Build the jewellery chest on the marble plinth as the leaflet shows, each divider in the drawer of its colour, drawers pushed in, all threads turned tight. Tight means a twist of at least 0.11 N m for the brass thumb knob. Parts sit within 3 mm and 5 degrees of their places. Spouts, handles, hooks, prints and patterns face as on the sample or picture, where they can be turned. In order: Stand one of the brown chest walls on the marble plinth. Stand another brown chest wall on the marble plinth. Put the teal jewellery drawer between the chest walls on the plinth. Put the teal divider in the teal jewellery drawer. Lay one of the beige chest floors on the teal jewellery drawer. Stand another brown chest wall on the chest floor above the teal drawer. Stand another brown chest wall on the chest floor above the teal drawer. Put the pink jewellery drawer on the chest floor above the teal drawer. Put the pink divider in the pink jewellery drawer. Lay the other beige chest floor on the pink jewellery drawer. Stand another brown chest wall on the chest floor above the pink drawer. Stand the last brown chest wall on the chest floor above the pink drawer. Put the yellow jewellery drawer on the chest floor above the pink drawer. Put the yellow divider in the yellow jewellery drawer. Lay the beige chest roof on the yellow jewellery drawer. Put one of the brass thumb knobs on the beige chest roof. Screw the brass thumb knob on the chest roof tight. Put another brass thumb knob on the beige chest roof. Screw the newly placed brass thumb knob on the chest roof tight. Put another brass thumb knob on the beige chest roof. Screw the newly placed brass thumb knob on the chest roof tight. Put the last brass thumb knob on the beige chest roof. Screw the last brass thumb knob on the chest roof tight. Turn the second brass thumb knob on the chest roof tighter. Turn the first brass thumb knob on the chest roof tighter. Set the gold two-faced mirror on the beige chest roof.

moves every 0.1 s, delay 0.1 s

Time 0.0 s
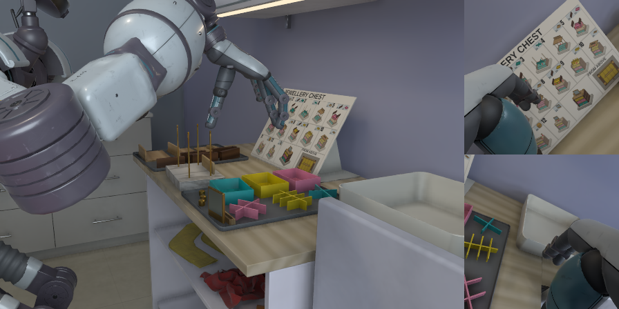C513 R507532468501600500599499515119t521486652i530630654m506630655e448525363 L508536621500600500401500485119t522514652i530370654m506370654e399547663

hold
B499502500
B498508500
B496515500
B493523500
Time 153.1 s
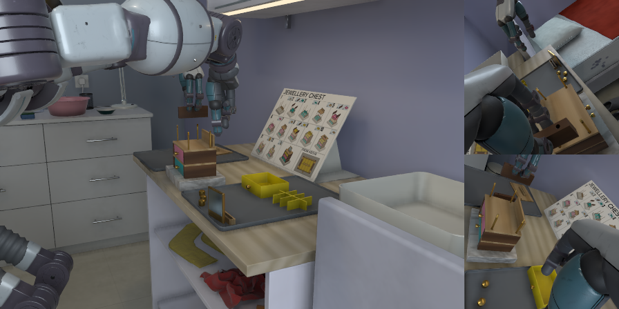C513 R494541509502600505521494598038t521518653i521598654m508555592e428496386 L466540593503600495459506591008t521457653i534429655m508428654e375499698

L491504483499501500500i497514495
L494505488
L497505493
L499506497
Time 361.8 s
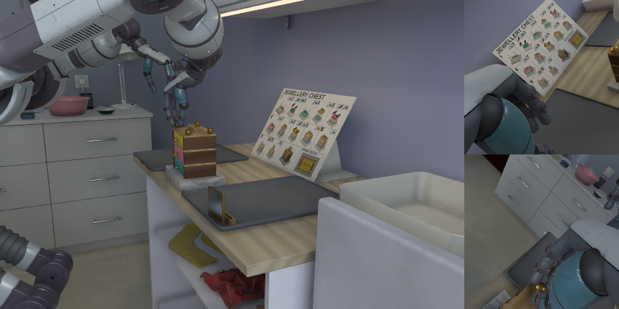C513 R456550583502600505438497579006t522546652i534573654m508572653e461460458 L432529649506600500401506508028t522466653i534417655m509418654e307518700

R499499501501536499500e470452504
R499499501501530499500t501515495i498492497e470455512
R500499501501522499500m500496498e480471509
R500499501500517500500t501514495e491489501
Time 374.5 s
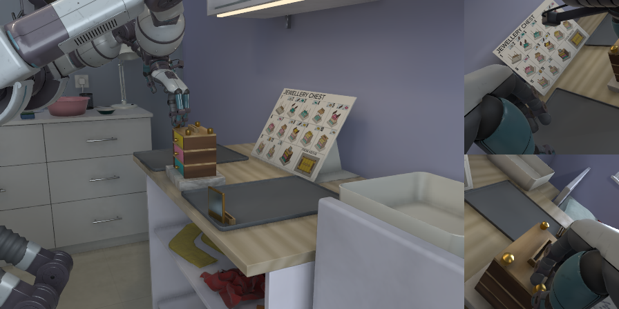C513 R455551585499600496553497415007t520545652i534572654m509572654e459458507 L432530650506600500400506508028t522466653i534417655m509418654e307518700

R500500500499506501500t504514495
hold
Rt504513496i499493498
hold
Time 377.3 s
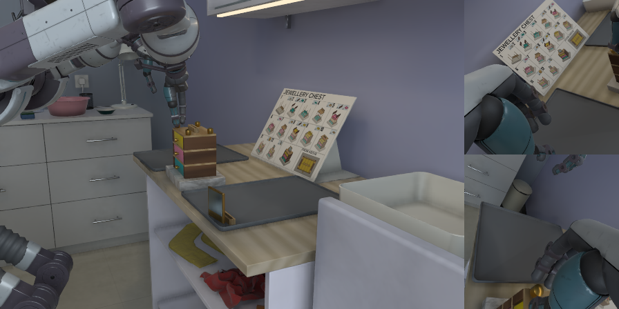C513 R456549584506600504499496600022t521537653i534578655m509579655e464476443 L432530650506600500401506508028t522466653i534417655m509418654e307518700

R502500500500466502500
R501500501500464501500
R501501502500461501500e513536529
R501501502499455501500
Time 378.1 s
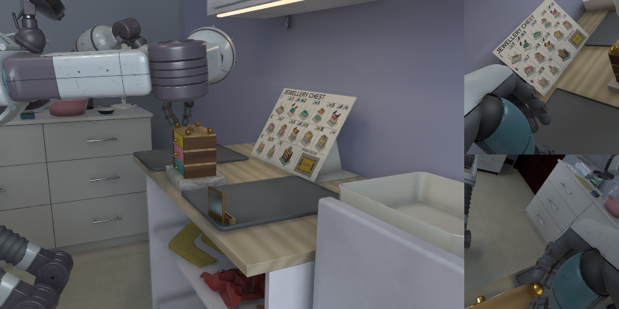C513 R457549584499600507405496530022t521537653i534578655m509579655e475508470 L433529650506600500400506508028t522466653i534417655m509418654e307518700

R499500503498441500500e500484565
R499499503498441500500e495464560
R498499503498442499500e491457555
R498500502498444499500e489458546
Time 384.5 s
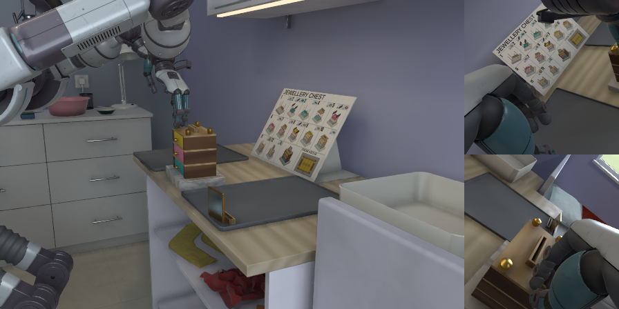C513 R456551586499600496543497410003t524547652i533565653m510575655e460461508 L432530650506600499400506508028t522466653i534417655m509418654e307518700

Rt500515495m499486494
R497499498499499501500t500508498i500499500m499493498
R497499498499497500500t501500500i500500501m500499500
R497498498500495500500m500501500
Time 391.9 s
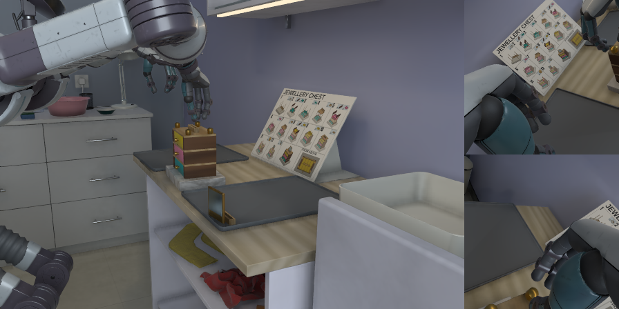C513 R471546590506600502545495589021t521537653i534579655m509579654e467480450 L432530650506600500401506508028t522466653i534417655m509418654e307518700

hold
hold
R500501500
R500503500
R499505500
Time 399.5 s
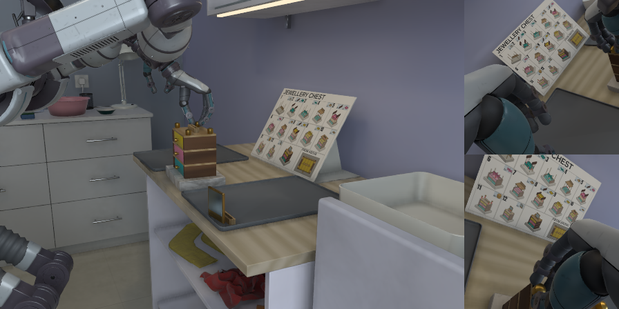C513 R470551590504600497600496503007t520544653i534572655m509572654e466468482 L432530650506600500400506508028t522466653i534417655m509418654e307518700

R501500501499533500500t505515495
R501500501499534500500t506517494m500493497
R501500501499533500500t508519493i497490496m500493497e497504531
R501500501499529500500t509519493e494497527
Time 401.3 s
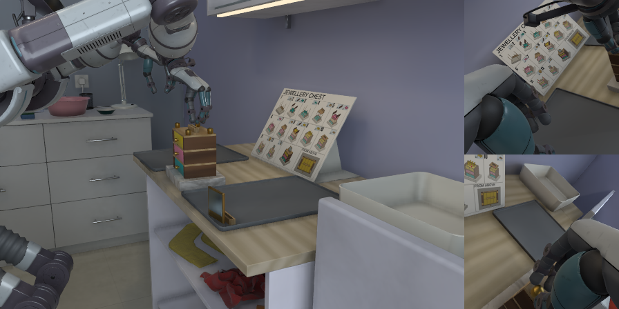C513 R471549591500600495572497430010t516544652i535573654m509576654e462464504 L432530650506600500400506508028t522466653i534417655m509418654e307519700

R500486493500490500500t504495501m500502500
R499485488500484500500e498487476
R499485485500478500500e498485466
R499488480500471500500t501500500e500489454
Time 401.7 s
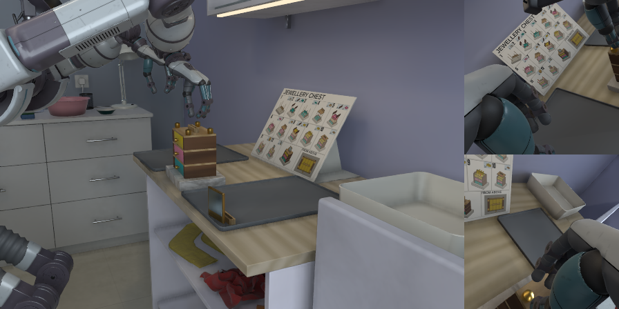C513 R470543589501600495580496440021t520537653i534578654m509579654e461460498 L432530650506600499400506508028t522466653i534417655m509418654e307519700

R498493477500466500500t501500500e502496445
R498497475500464500500e501499438
R498500475500463501500e506517433
R498501475501463501500e508532428
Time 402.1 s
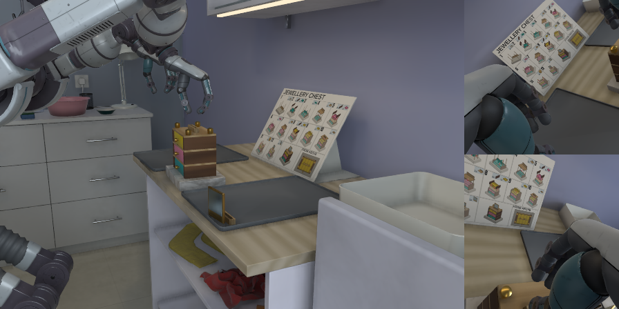C513 R470539580504600495598496482021t521537653i534578654m509579654e462457478 L432530650506600499401506508028t522466653i534417655m509418654e307519700

R499501475501463501500
R499500475501464501500
R498500475501464501500e489525430
R498501475501463501500e484524431
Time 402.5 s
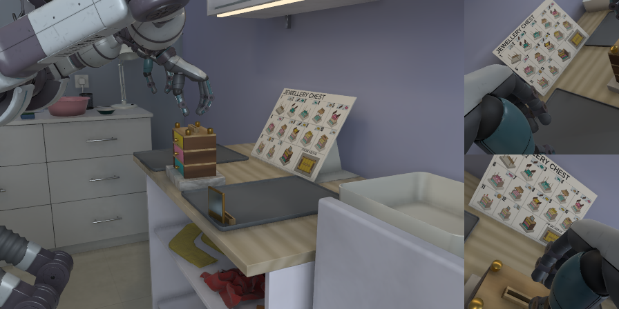C513 R469539570505600497594496533021t521537653i534578654m509579654e463468450 L433530650506600499401506508028t522466653i534417655m509418654e307519700

R498502475501463501500
R499505475501463501500
R499509475501464501500e481530448
R500511478501468501500e483525459
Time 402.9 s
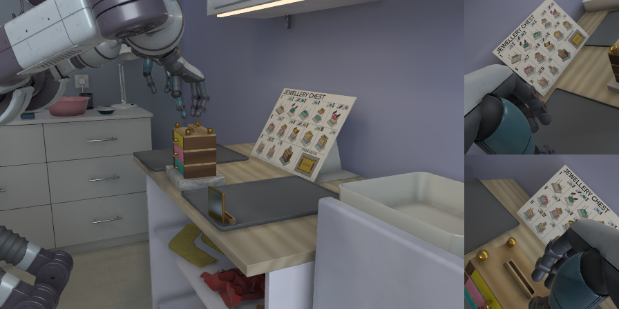C513 R468540560507600499565496576021t521537653i534578654m509579654e456479424 L432530650506600499401506508028t522466653i534417655m509418654e307519700

R500511482501473501500e487522471
R500511487501480502500e492519482
R500510491501486502500e495515488
R500506496500493501500
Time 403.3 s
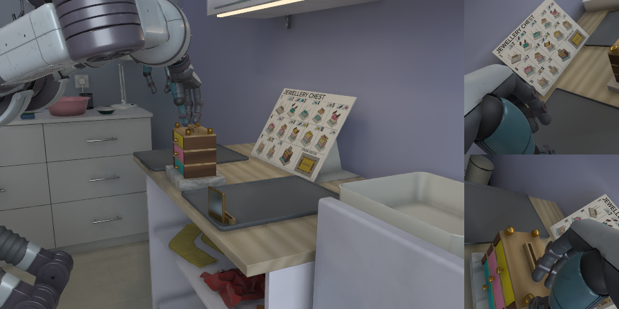C513 R468545552506600503529495596021t521537653i534578654m509579654e450489410 L432530650506600499401506508028t522466653i534417655m509418654e307519700

R500503498
hold
R500500500500500501500
hold
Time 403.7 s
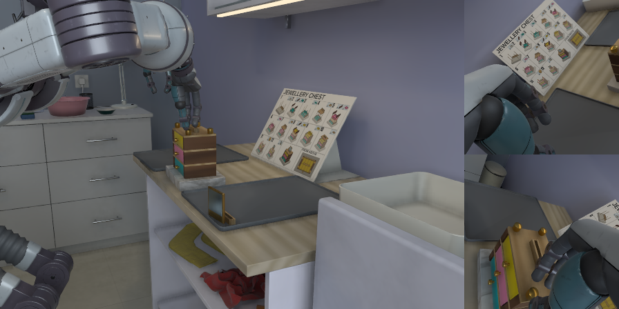C513 R468546551506600503525495597021t521537653i534578654m509579654e450489410 L432530650506600500401506508028t522466653i534417655m509418654e307519700

hold
R500501500
R500502500
R500504500
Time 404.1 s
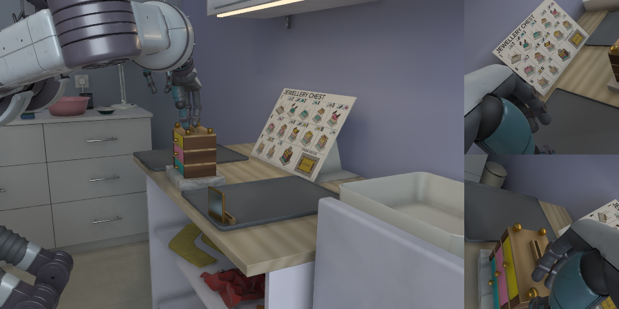C513 R468546551505600503525495597021t521537653i534578654m509579654e450490410 L432530650506600500400506508028t522466653i534417655m509418654e307519700

R500505500
R500506500
R500506500
R500506500
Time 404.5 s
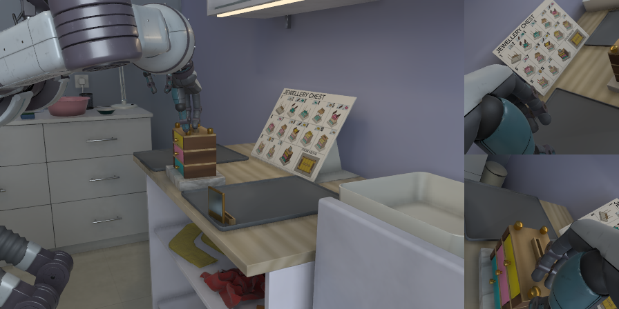C513 R468548551505600503525496597021t521537653i534578654m509579654e450491410 L432530650506600500400506508028t522466653i534417655m509418654e307519700

R500506500
R500506500
R500505500
hold
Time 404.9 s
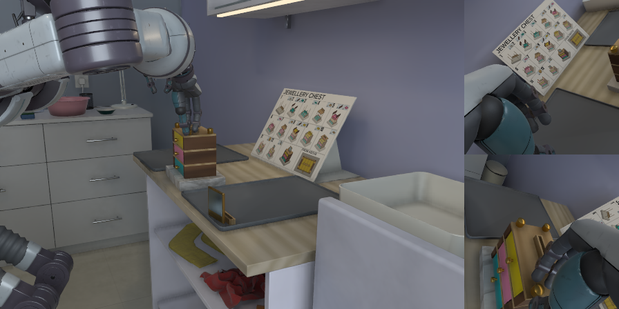C513 R468550551505600503525496597021t521537653i534578654m509579654e450492410 L432530650506600500400506508028t522466653i534417655m509418654e307519700

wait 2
Rt500503500i500497500m500497500
R500499500500501500500t500505500i500496500m500496500
R500499500500502500500t500505500i500496500m500496500
R500499500500503500500t500504500i500496500m500496500
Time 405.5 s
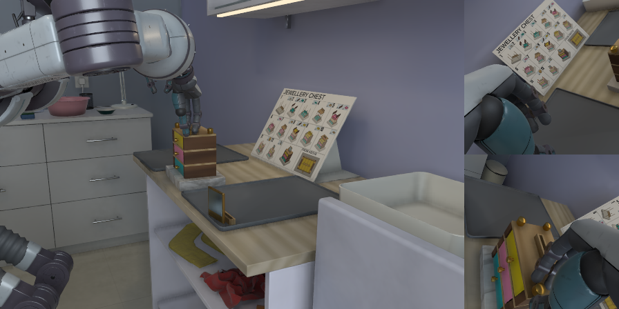C513 R468551551505600503525496597016t521540653i534576654m509577654e451492410 L432530650506600500400506508028t522466653i534417655m509418654e307519700

R499500500500504500500t500504500i499500500m500496500
R499500500500505500500t500499500i500501500m500496500
R500500500500510500500t501504498i500497499m500499499e500494502
R499500501500517500500t502513496i499492498m500497498
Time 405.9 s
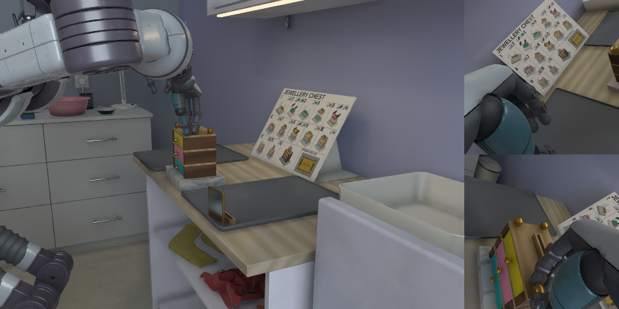C513 R468550551505600503531495595011t521542654i533575655m509572654e450492410 L432530650506600500400506508028t522466653i534417655m509418654e307519700

R499499501500526499500t502517495i498490497m500495497e506496511
R499499501499534499500
R499499501500540499500t504519494i498490497m499494497
R499499502500544500500t506521492i498489496m499492496e519483539
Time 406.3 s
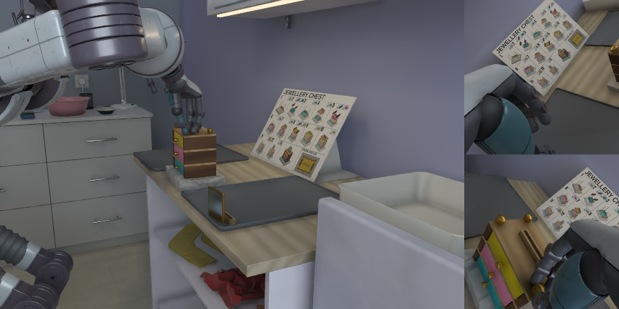C513 R468551551506600501560496580007t519545652i534573654m509571653e453490414 L432530650506600500400506508028t522466653i534417655m509418654e307518700

R500499502499547500500t507520493
R500499503498551499500t510519493e526476564
R500498503498555499500i497489496
R500498503498552499500e520480570
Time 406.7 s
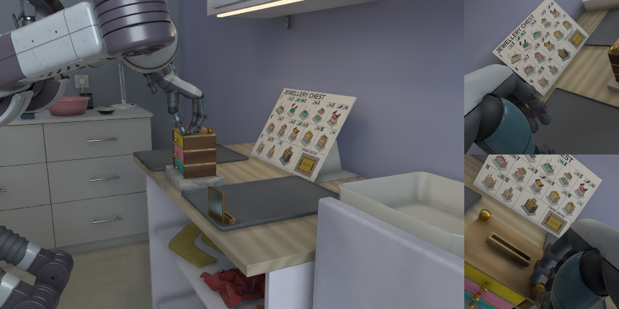C513 R467551552504600499596497527004t515547652i534572654m508570652e461483432 L432530650506600500400506508028t522466653i534417655m509418654e307519700

R500499503498543499500t513519494m500495498e508467560
R500499503498531499500e499461546
R500499502498521499500t515519494
R501499501499513500500
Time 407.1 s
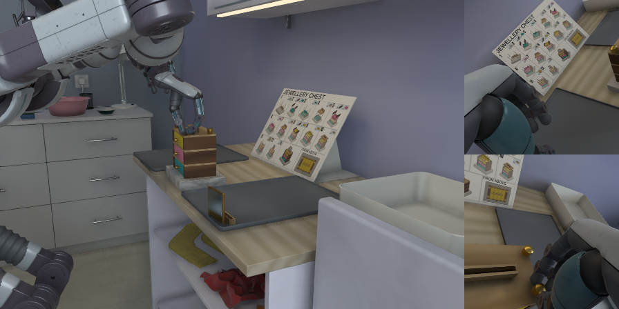C513 R467551552503600497594496467003t514547651i534572654m508569652e465472454 L432530650506600500400506508028t522466653i534417655m509418654e307519700

hold
hold
R501500501t515518494m500493497
hold
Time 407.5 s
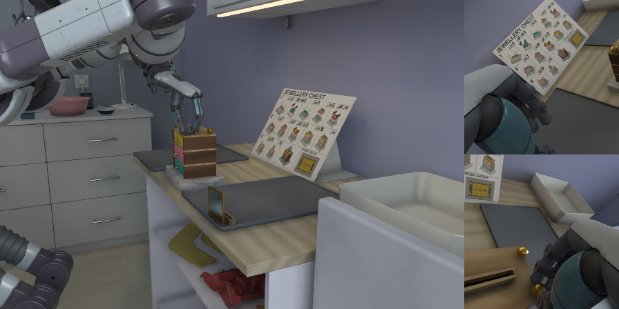C513 R467551552502600496590496457004t515547652i534572654m508570653e465471458 L432530650506600500400506508028t522466653i534417655m509418654e307519700

R501500501499503500500
R501500501499506500500t516518494e499492509
R501501501500513501500e495481516
R502500501500521501500t509519493e495480522
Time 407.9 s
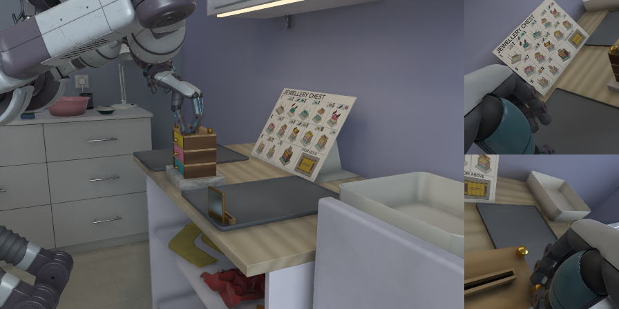C513 R467550553502600495588496452005t525546653i534572654m509570653e465470460 L432530650506600500400506508028t522466653i534417655m509418654e307519700

R501500501499526500500t501519493e496482527
R500500501499527500500t496516494m499491496e494480527
R500500500500524500500t493512496i498492497m499491496
R499500500500518500500t493514495m500489495
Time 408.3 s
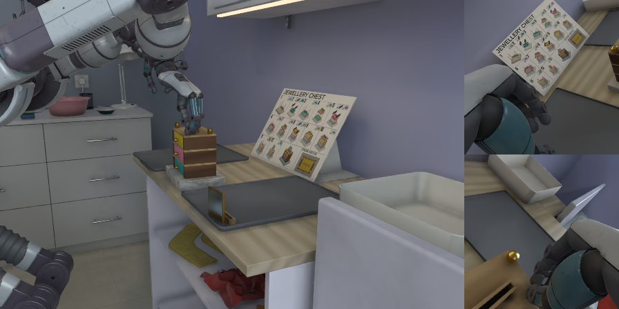C513 R468551553500600495566496425001t531550652i533569653m508572654e463462469 L433530650506600500400506508028t522466653i534417655m509418654e307519700

R499500499500511501500t494514494
Rt494515494
Rt493515494
hold
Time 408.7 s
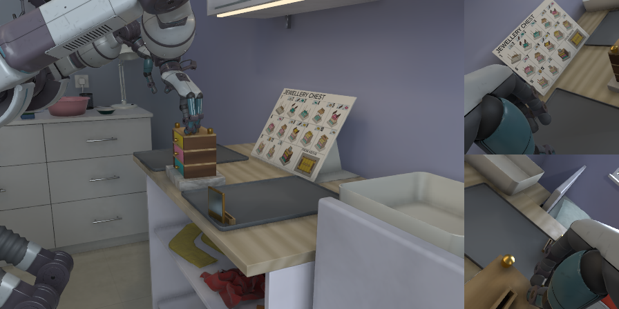C513 R468551553499600496555497417002t529548652i533568653m509573654e463461472 L433530650506600500400506508028t522466653i534417655m509418654e307519700

Rt492516494i499495498m499489495
R497500499499499500500t496508497i500497499m500494498
R497500499499497500500t501500500i500499500m500499500
R497499499500495500500t500499500i500501500m501500500
R498498499500493501500m500500499e498496495
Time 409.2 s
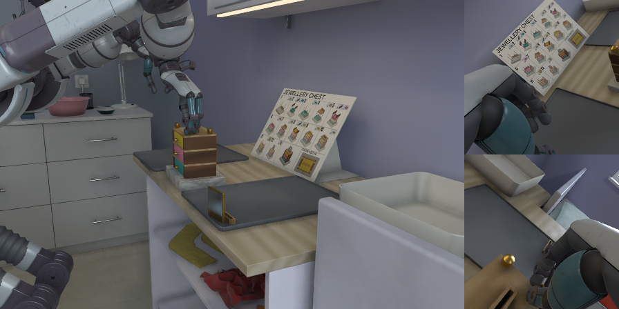C513 R468551553500600495557496418004t530547652i534569654m509574654e463461473 L433530650506600499400506508028t522466653i534417655m509418654e307519700

R498497499500489501500t499499500i499500500m500501500
R498497499500482500500t499499500i499500500m500501500
R498498499501473500500t499495500i499504499m500505500
R498499498501465500500t495492500i500506499e495499469
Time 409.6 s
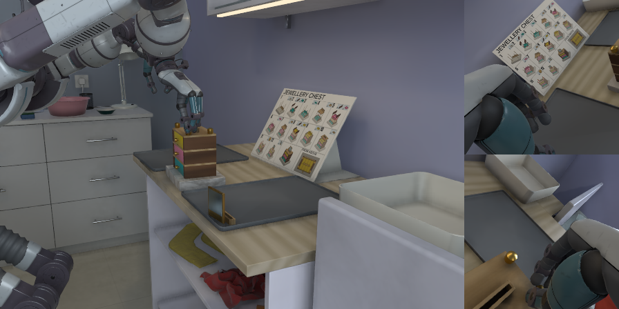C513 R467550553501600495571496430008t530546652i533572654m509575654e462460470 L432530650506600499400506508028t522466653i534417655m509418654e307518700

R499500498500459500500t493493501i500507500m500503500
R499500498500457500500i501504501
R499500498501456500500t496498500e497524444
R500501498501456500500t498499500
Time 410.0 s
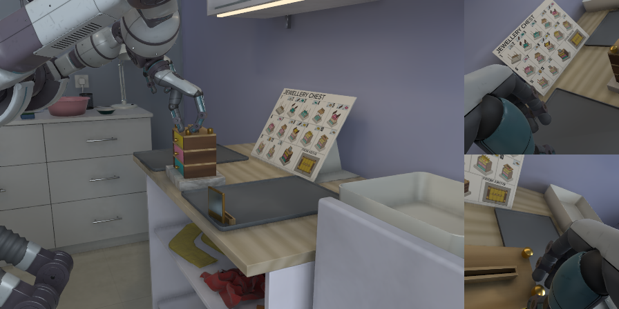C513 R467549553504600495599496486021t523538653i534579654m509579654e460463450 L432530650506600499401506508028t522466653i534417655m509418654e307519700

R500502497501459500500
R500501498501463500500
R500501498501470500500
R500502499501478500500
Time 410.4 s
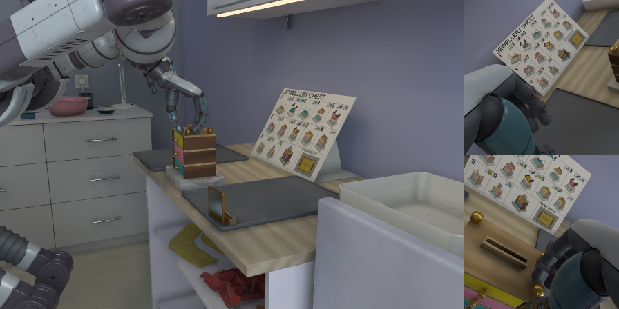C513 R467550552506600497593496536022t522537653i534579654m509579654e457472431 L432530650506600499401506508028t522466653i534417655m509418654e307519700

R500502499501487500500
R501500500501494500500
R500500500
R500500500
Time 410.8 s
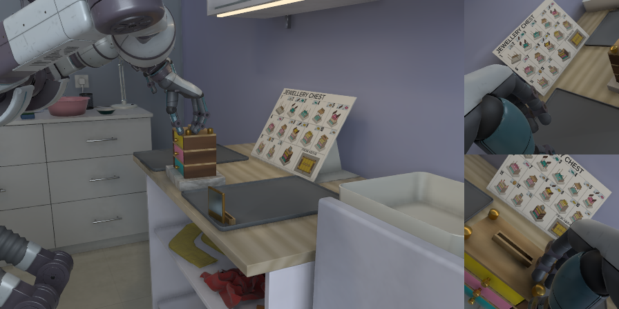C513 R467550552506600498588495547022t522537653i534579654m509579654e456475427 L432530650506600500401506508028t522466653i534417655m509418654e307519700

hold
Rt500503500i500498500m500498500
Rt500505500i500496500m500496500
R500501500500501500500e499495502
R500501500500502500500t499504500i500496500m500496500e500496503
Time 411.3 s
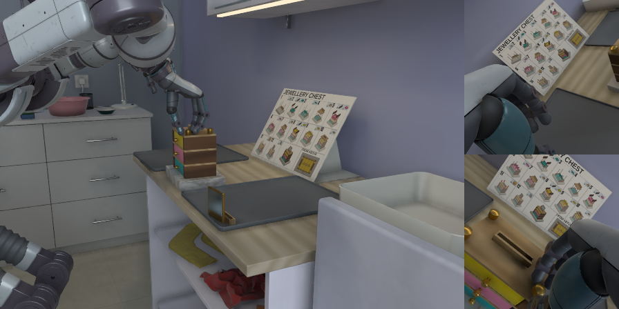C513 R467550552506600499588495547018t522539653i534577654m509577654e456475426 L432530650506600500400506508028t522466653i534417655m509418654e307519700

R500500501500504500500t499504500i500496500m500496500
R500499501500506500500t500504500i500499500m500496500
R500500500500511500500t500501499m500501500
R500500501500517500500t501509497i499497499m500498499
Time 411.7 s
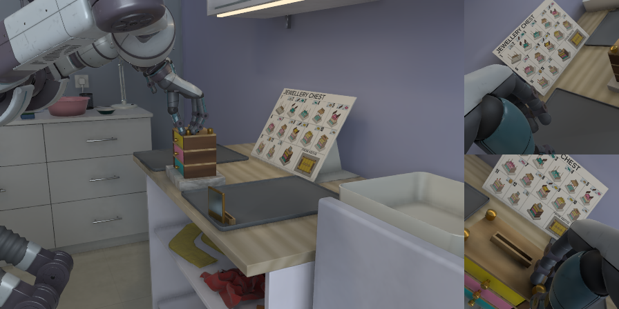C513 R467551552506600499591495542010t521542654i534574655m509573654e456474428 L432530650506600500400506508028t522466653i534417655m509418654e307519700

R500500501500524500500t502517494i498492497m500494497e509487532
R500500502499530500500t503523492i498489496m499490496
R500499502499533500500
R501500502499534500500i498490497e511490545
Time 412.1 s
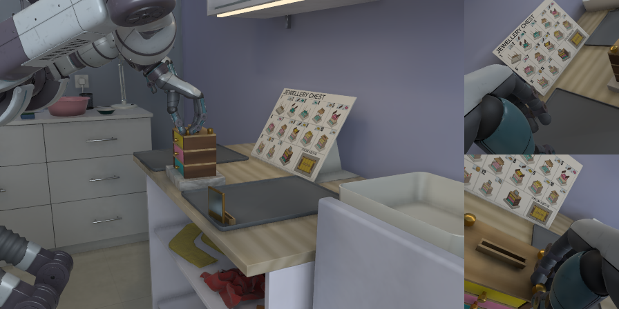C513 R467551552504600498599496512006t519545652i534573654m509571653e460470439 L432530650506600500400506508028t522466653i534417655m509418654e307518700

R501499501499534500500t507520493
R501499501498533499500
R501499501498529500500t510520493e506496534
R501499501499521500500
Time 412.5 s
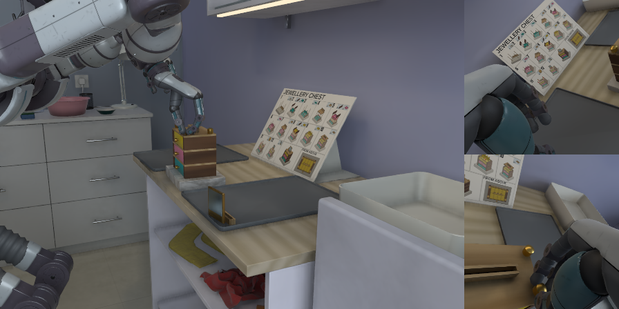C513 R467551552502600496594496466005t516546652i534572654m508570653e464468456 L432530650506600500400506508028t522466653i534417655m509418654e307518700

R501499501499512500500
R500500500499505500500
R500500499500502500500t512520493m500492496
hold
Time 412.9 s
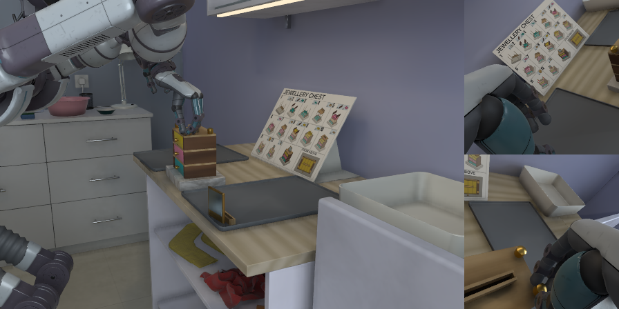C513 R467551553501600495585496448004t516546652i534571654m508571654e465467462 L432530650506600500400506508028t522466653i534417655m509418654e307519700

hold
R501499500t506510497i499495498m500495498
Rt499500500i500499500m500499500
R501498500t499500500i500501500m500501500
R500498500t500500499
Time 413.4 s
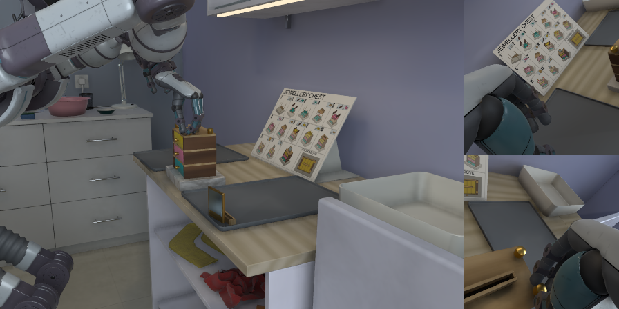C513 R467551553502600495585496447006t516545652i534571654m508572654e465467462 L432530650506600500401506508028t522466653i534417655m509418654e307519700

R500497500t501500500i500501500m500501500
R500495500t501500500i500501500m500501500
R500490500t501495500i499505500m500505500
R500486499t503493500i499507500m500507500
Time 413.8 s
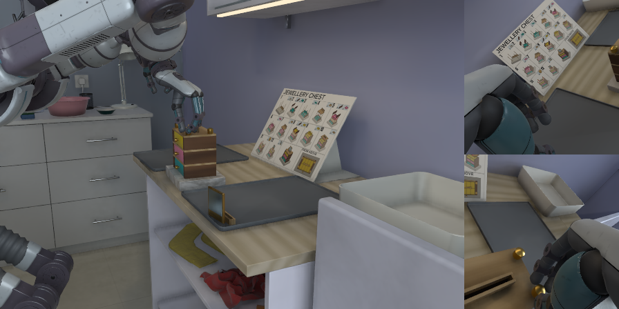C513 R467550553502600495585496447010t516543652i534573654m508573654e464467462 L432530650506600500400506508028t522466653i534417655m509418654e307519700

R502484495500497500500t504494500i500505500m501505500
R504484489500494500500t503496501e491490482
R506484482500491500500t502498501
R508484475500489500500m500501500
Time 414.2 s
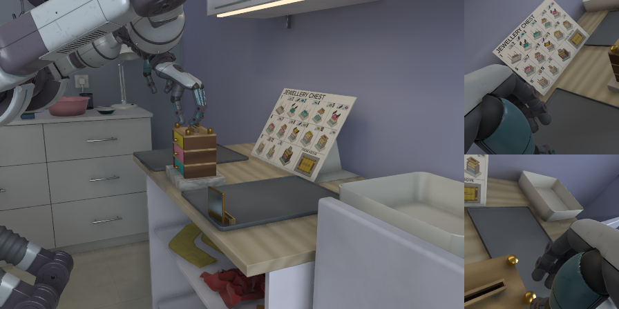C513 R468543551502600495587496450022t520537653i534579654m509579654e462464457 L432530650506600499400506508028t522466653i534417655m509418654e307519700

R510488468500485500500
R513492462501482499500e480510435
R515501457501479499500e475518425
R516510452501477500500i500501500e469529419
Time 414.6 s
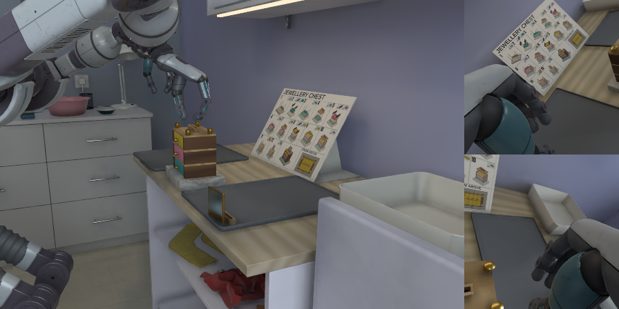C513 R472538539503600496595495469024t521536653i534579654m509580654e456464437 L432530650506600499401506508028t522466653i534417655m509418654e307519700

R517519450501476500500e463538417
R518526450502476500500e456544418
R517532450502476500500e450547424
R517536450502475500500e445551431
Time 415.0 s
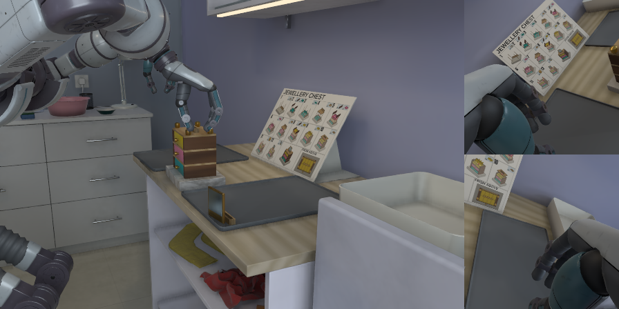C513 R480546517505600498600495506025t521536653i534580654m509580654e437483397 L432530650506600499401506508028t522466653i534417655m509418654e307519700

R516537452502476499500e443548440
R516538454502478499500e445542451
R514534459502480500500e452532464
R513529465502483500500e460524473
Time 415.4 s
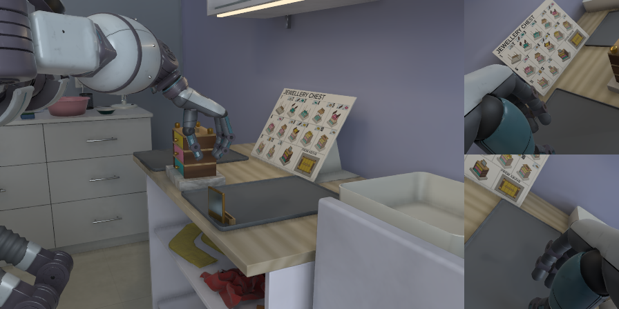C513 R486559500506600501594494535025t521536653i534580654m509580654e420496380 L432530650506600499401506508028t522466653i534417655m509418654e307519700

R510523472501487500500
R508519478501490500500
R505511487501494500500
R502505495
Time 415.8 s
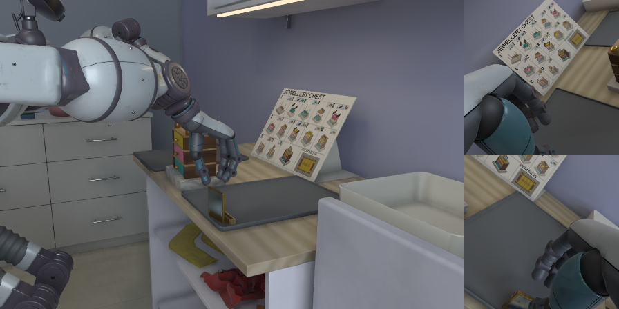C513 R491569488506600503585494553025t521536653i534580654m509580654e408504372 L432530650506600499401506508028t522466653i534417655m509418654e307519700

hold
hold
R500501500
R500503500
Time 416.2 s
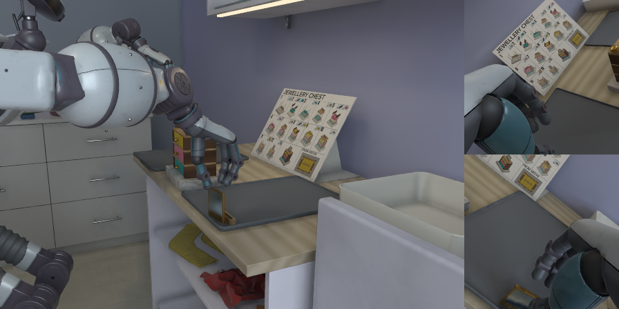C513 R491570486506600504583493555025t521536653i534580654m509580654e406505372 L432530650506600500401506508028t522466653i534417655m509418654e307519700

R500505500500499500500
R500506500
R500506500
R500506500
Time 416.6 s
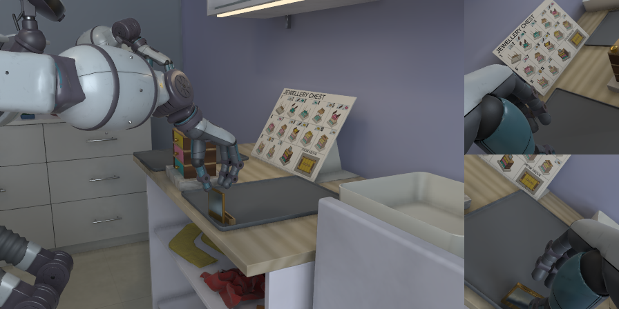C513 R491572486506600504583493555025t521536653i534580654m509580654e406506372 L432530650506600500400506508028t522466653i534417655m509418654e307519700

R500506500
R500507500
R500507500
R500506500
